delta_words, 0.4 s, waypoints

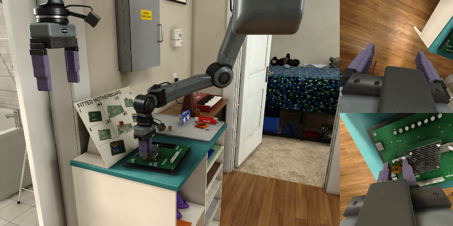R -103 477 1039, -1 100 1, 46 0 89, 28. L -247 102 605, 0 100 0, 24 0 97, 94. Base. Camera 1321, 0 28 96, 100 0 0

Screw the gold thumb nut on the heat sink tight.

R right 0 ccw 53 L right 0 B500500500
